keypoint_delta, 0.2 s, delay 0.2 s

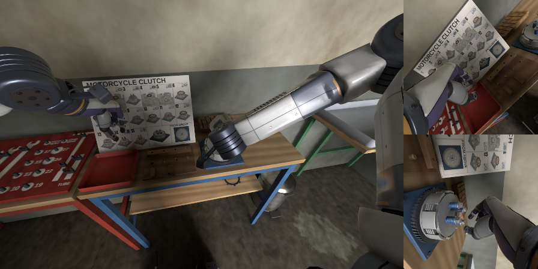R 99 358 417, 53 70 47, -53 -16 83, 10, tips 15 29 125, 15 64 125, 7 43 74, -10 40 66, -22 39 60. L -252 275 325, 0 100 0, -9 0 -100, 11, tips 15 -28 124, 15 -66 126, 7 -43 74, -10 -40 66, -22 -39 59. Base. Camera 1308, 0 65 76, 100 0 0

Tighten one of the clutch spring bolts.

R506519491495483532490488518t500499500i500500500m500500500r500500500l500500500 L499500500501500495501500504t500500500i500500500m500500500r500500500l501500500 B500500500
